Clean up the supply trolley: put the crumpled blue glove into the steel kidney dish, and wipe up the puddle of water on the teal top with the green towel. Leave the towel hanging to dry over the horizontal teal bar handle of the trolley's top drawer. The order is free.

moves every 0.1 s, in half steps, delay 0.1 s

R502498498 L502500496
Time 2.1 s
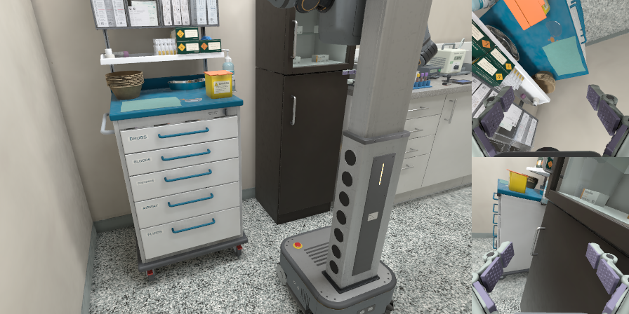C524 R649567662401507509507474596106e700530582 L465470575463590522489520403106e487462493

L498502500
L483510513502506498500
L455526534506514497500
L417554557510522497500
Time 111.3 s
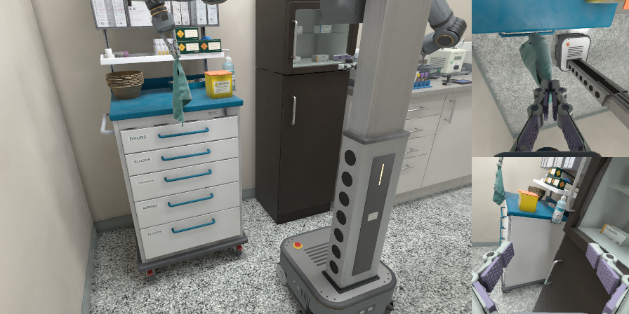C524 R626544637401507509507474596106e711510562 L440522552531595495590473535002e484470502

hold
hold
hold
hold
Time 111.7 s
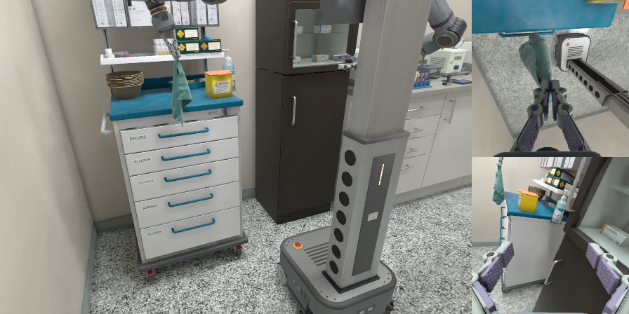C524 R626544637401507509507474596106e711510562 L440522552531595495590473535002e484470502

hold
hold
hold
hold
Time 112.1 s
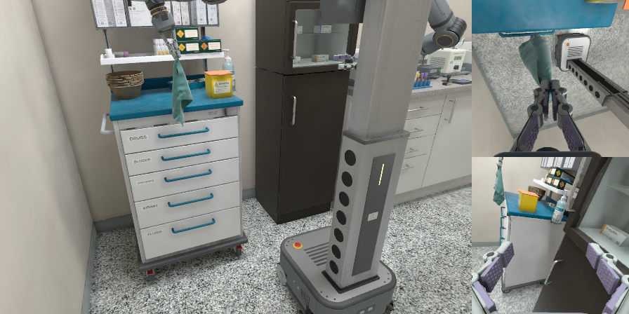C524 R626544637401507509507474596106e711510562 L440522552531595495590473535002e484470502

hold
hold
hold
hold
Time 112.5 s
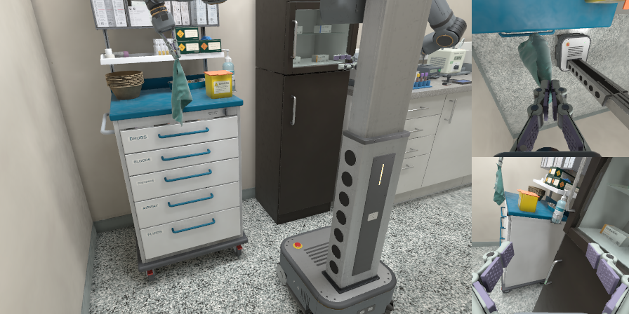C524 R626544637401507509507474596106e711510562 L440522552531595495590473535002e484470502

hold
hold
hold
hold
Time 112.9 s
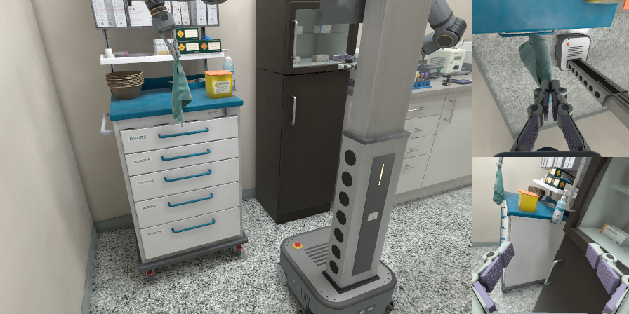C524 R626544637401507509507474596106e711510562 L440522552531595495590473535002e484470502

hold
hold
hold
L504496501503506501500
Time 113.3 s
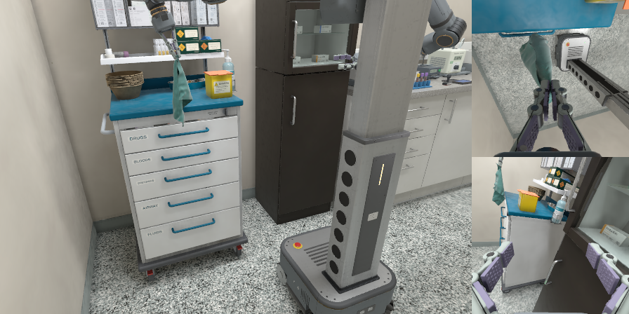C524 R626544637401507509507474596106e711510562 L440522552531595495590473535002e484470502

L503496503503514503500
L502498506508526504500
L502498508510534505500
L501498510512542505500
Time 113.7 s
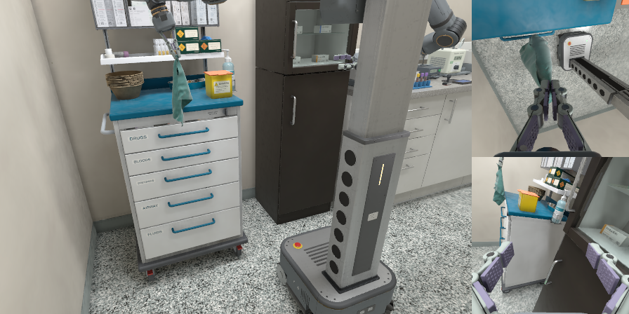C524 R626544637401507509507474596106e711510562 L440522553529595494593473526002e484470502

L502498512512546505500
L502498512513548506500
L502498514513548506500
L502498512513548506500
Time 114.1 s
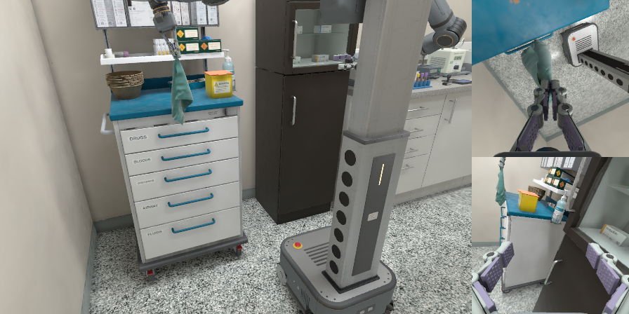C524 R626544637401507509507474596106e711510562 L439523555525597494597475501002e484471502

L502498512513548506500
L502498512513548506500
L502498512513548506500
L502498512512546505500
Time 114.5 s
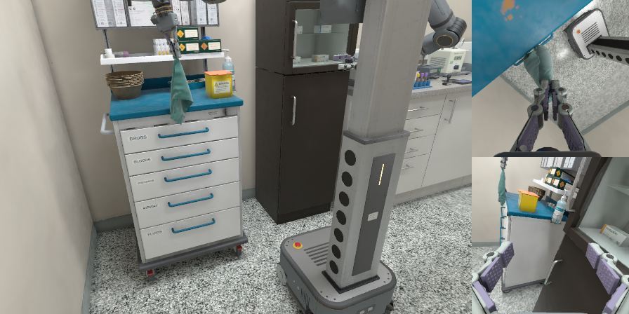C524 R626544637401507509507474596106e711510562 L439523557520598494594479474002e484470502

L502498512512544505500
L503498510510538505500
L502498508508530504500
L503498503505518503500
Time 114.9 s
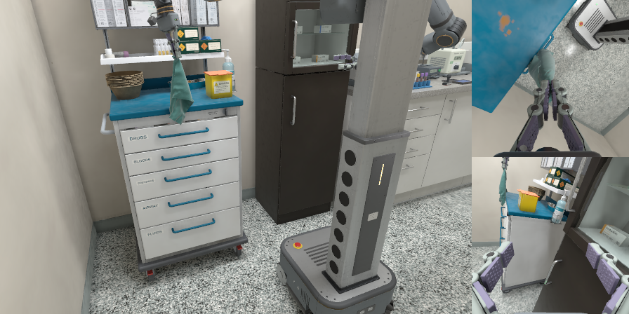C524 R626544637401507509507474596106e711510562 L439523559517599496586483451003e484469501

hold
hold
hold
hold
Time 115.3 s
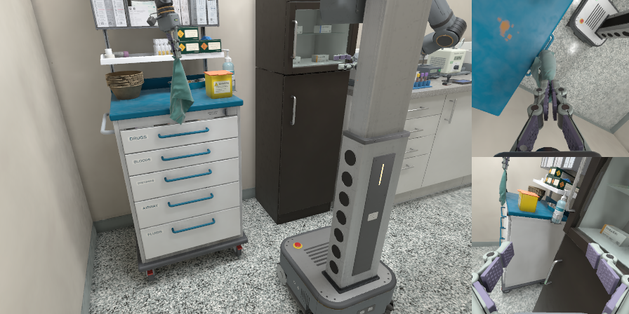C524 R626544637401507509507474596106e711510562 L439523560516599496583485446003e484468501

hold
hold
L505496496
hold
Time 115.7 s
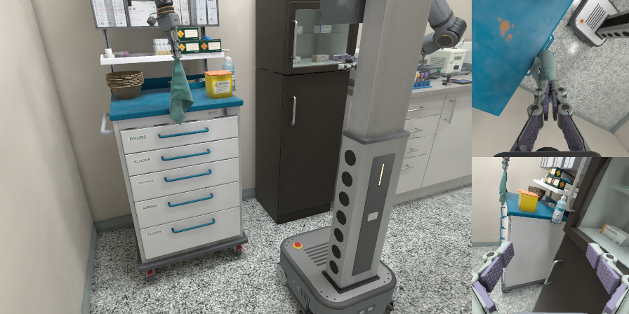C524 R626544637401507509507474596106e711510562 L439523560516599496583485446003e484468501

hold
hold
hold
L503498497502508499500
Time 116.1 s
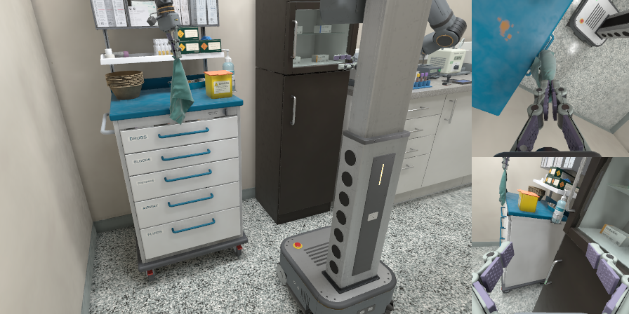C524 R626544637401507509507474596106e711510562 L439523560516599496583485446003e484467500

L503498497502514499500
L504498499504524499500
L506496498506532500500
L504496499506540500500
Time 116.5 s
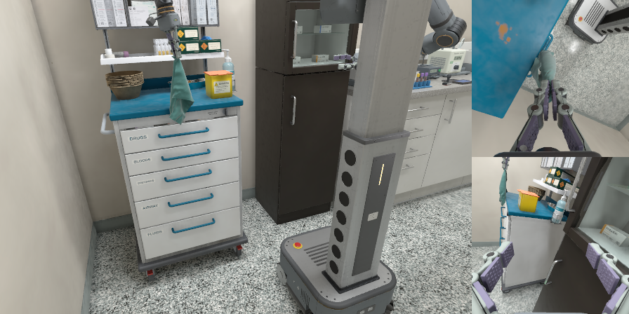C524 R626544637401507509507474596106e711510562 L439523560516599496578485439003e484467501

L504496499506544500500
L504498501508546498500
L504498501508546498500
L504498501508546498500
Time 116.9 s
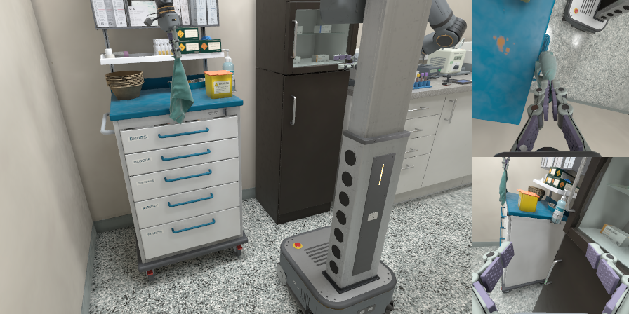C524 R626544637401507509507474596106e711510562 L439523560516599496561487422003e484467501

L504498501508546499500
L506498500508544499500
L506498498506542500500
L504496499506534498500
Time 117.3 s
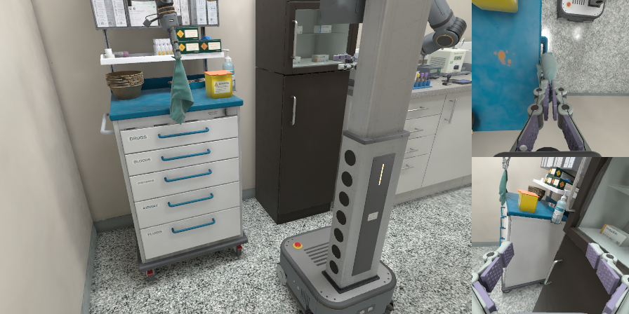C524 R626544637401507509507474596106e711510562 L439523560516599497540490409003e484468501

L504496499504528499500
hold
hold
hold
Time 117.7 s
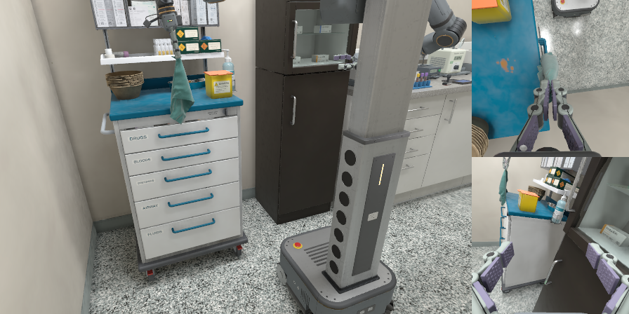C524 R626544637401507509507474596106e711510562 L439523561516599496526492404003e484470501

hold
hold
hold
hold
